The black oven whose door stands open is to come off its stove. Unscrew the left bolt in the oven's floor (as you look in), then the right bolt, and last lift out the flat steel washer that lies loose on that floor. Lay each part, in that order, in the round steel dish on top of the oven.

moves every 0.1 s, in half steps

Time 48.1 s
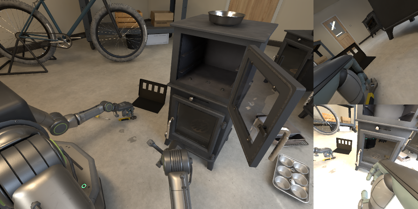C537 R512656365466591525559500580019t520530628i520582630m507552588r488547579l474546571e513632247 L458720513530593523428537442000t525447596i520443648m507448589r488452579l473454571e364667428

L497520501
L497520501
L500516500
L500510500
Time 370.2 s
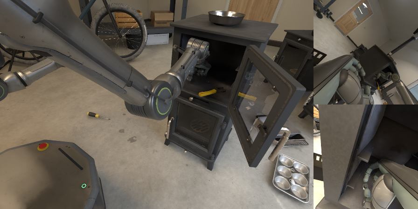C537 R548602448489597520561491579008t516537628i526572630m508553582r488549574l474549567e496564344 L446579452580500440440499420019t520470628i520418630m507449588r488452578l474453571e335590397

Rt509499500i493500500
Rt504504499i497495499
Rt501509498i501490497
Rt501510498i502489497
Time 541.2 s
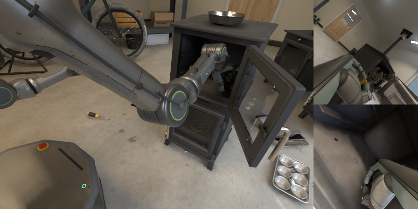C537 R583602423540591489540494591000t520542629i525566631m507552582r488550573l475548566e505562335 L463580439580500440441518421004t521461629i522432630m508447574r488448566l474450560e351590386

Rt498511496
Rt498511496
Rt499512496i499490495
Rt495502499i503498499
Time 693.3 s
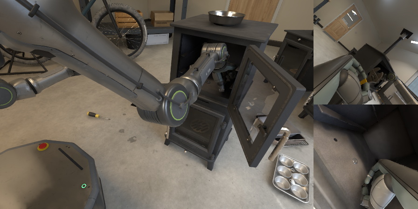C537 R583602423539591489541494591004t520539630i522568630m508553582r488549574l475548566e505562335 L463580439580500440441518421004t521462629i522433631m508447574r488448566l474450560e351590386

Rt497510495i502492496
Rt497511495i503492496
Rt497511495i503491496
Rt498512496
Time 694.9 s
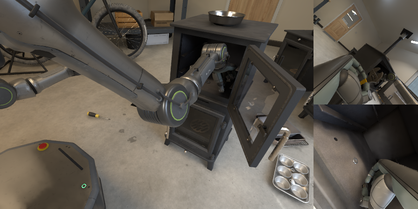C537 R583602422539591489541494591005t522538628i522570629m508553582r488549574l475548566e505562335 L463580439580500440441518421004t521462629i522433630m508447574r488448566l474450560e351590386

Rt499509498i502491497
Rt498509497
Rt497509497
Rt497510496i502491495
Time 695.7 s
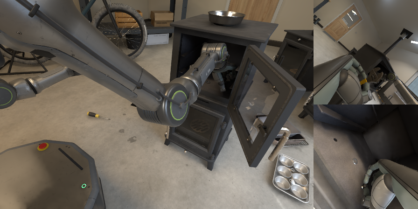C537 R583602423539591489541493591002t515540630i527566629m508553582r488549574l475548566e505562335 L463580440580500440441518421004t521462629i522433630m508447574r488448566l474450560e351590386

Rt499513495
Rt496503498i502500501
Rt495500498i503503501
Rt495499498i504505501
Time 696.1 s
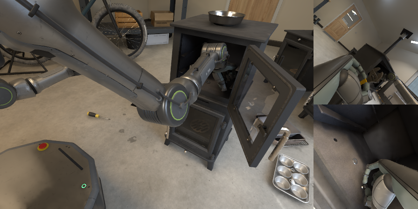C537 R583602423539591489541494591000t510542629i530564628m508553582r488549574l475548566e505562335 L463580439580500440441518421004t521462629i522433630m508447574r488448566l474450560e351590386

Rt499496499i502506501
Rt506496500i497506502
Rt511496500i490505501
Rt512497500i489503500
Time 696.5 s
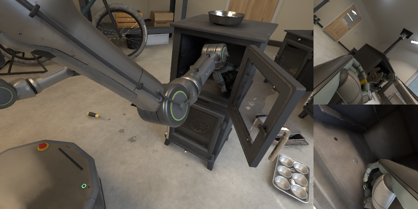C537 R583602422539591489541494591007t514537628i528572630m508553582r488549574l475548566e505562335 L463580440580500440441518421004t521462629i522433630m508447574r488448566l474450560e351590386

Rt508499500i493500500
Rt504504499i499494499
Rt501509497i501490497
Rt501511497i502489497
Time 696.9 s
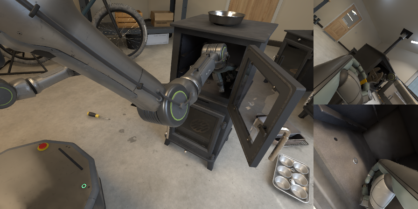C537 R583602422539591489541494591005t522538628i522569630m508553582r488549574l475548566e505562335 L463580439580500440441518421004t521462629i522433630m508447574r488448566l474450560e351590386

Rt498509497i501491496
Ri502491496
Rt497510496i503491495
Rt497510496
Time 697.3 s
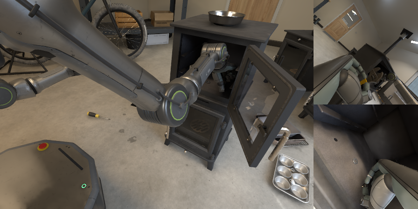C537 R583602423539591489541494591004t520539629i523569630m508553582r488549574l475548566e505562335 L463580440580500440441518421004t521462629i522433630m508447574r488448566l474450560e351590386

Rt497511496i503490496
Rt497512496i502490496
Ri502490496 Lt502476487
Rt499513495
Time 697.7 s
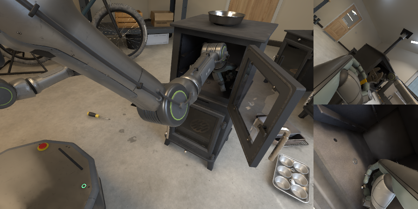C537 R583602423539591489541494591002t514540630i528565629m508553582r488549574l475548566e505562335 L463580440580500440441518421004t521462629i522433630m508447574r488448566l474450560e351590386

Ri499492497
Rt495502498i503501501
Rt494499498i505504501
Rt496498498i504505501
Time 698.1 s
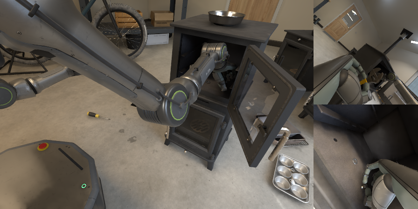C537 R583602423539591489541494591000t509542629i531565628m508553582r488549574l475548566e505562335 L463580439580500440441518421004t521462629i522433631m508447574r488448566l474450560e351590386

Rt503496500i499507502
Rt509496500i492506501
Rt512497500i489504500
Rt510498499i492501499
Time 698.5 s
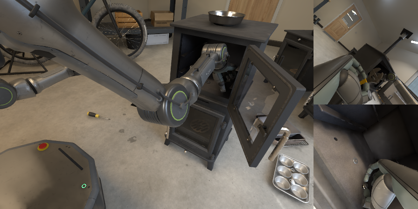C537 R583602422539591489541494591009t517537629i525573630m508553582r488549574l475548566e505562335 L463580439580500440441518421004t521462629i522433631m508447574r488448566l474450560e351590386

Rt505502499i496496499
Rt502508498i500491498
Rt501511497i502489497
Rt499509498i502491497
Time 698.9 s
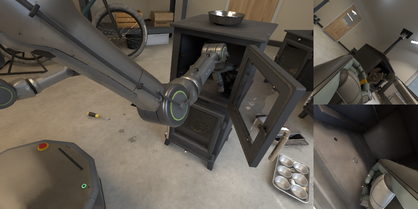C537 R583602422539591489541494591005t522539628i522569630m508553582r488549574l475548566e505562335 L463580439580500440441518421004t521462629i522433631m508447574r488448566l474450560e351590386

Rt498509497
Ri502491496
Rt497510496
Rt497511496i503490496
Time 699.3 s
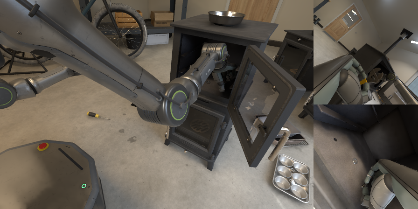C537 R583602423539591489541494591004t519539630i523568630m508553582r488549574l475548566e505562335 L463580440580500440441518421004t521462629i522433631m508447574r488448566l474450560e351590386

Rt497511495
Rt498512495i502491496
Rt499513495i501491497
Rt499513495
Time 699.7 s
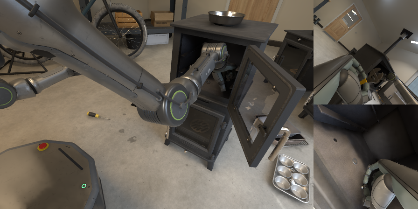C537 R583602423539591489541493591001t514540630i529565629m508553582r488549574l475548566e505562335 L463580440580500440441518421004t521462629i522433631m508447574r488448566l474450560e351590386

Rt496503498i503500501
Rt495500498i504505501
Rt495498498i504506502
Rt500496499i501507502
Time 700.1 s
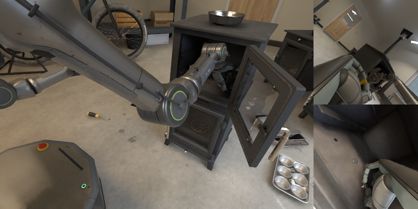C537 R583602422539591489541494591001t508541628i532566629m508553582r488549574l475548566e505562335 L463580439580500440441518421004t521462629i522433631m508447574r488448566l474450560e351590386

Rt507496500i495506501
Rt512496500i490505500
Rt511497500i490503500
Rt507501500i495499500
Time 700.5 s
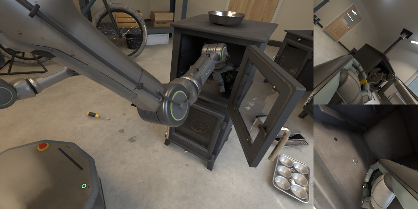C537 R583602422539591489541494591009t519536628i523573630m508553582r488549574l475548566e505562335 L463580439580500440441518421004t521462629i522433631m508447574r488448566l474450560e351590386

Rt503506499i499493499
Rt501510497i501489497
Rt498509497i501490496
Rt498509497
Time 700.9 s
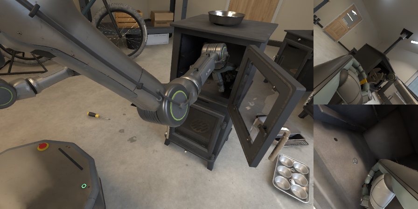C537 R583602423539591489541494591005t521539629i522569630m508553582r488549574l475548566e505562335 L463580440580500440441518421004t521462629i522433631m508447574r488448566l474450560e351590386

Ri502491496
Rt498510496i503490496
Rt498510496
Rt497511496i503490496
Rt497512496i502490495
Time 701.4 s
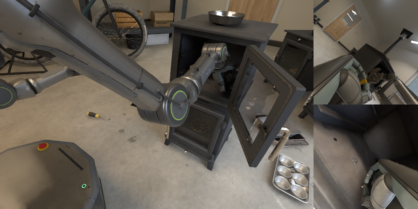C537 R583602422539591489541494591004t517539629i525569631m508553582r488549574l475548566e505562335 L463580439580500440441518421004t521462629i522433631m508447574r488448566l474450560e351590386

Ri502489495
Rt499512495
Rt496503499i503497499
Rt495500499i503501500
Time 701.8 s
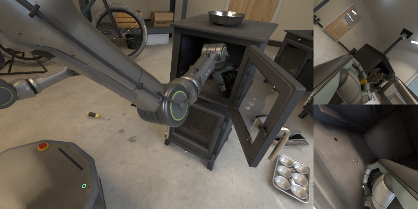C537 R583602422539591489541494591000t512541630i530565629m508553582r488549574l475548566e505562335 L463580440580500440441517421004t521462629i522433631m508447574r488448566l474450560e351590386

Rt495498499i504503501
Rt499497499i502504500
Rt505496500i497505500
Rt510496500i491505500
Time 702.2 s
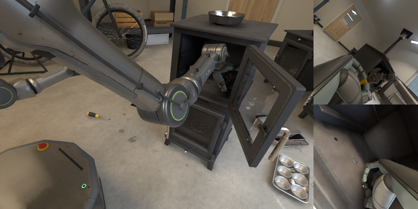C537 R583602422539591489541494591005t510539629i532569630m508553582r488549574l475548566e505562335 L463580439580500440441518421004t520462629i522433631m508447574r488448566l474450560e351590386

Rt512497500i489504500
Ri492501500
Rt504503499i497496499
Rt502509497i501491497
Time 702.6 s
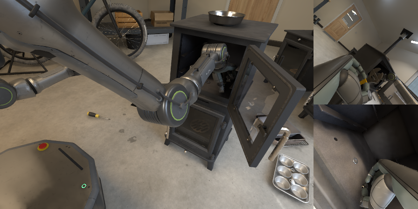C537 R583602422539591489541494591008t521536628i521572630m508553582r488549574l475548566e505562335 L463580439580500440441518421004t520462629i522433631m508447574r488448566l474450560e351590386

Rt501511497i502489497
Rt499509498
Rt498509497i502491496
Rt497509496
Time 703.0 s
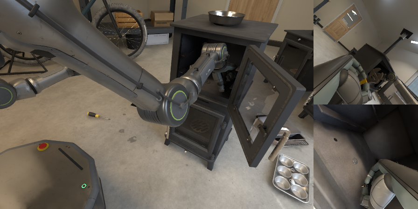C537 R583602423539591489541494591004t521539629i522569630m508553582r488549574l475548566e505562335 L463580439580500440441518421004t520462629i522433631m508447574r488448566l474450560e351590386

Rt497510495i503491495
Rt497511496i503490496
Rt497511496i503490496
Rt498512495
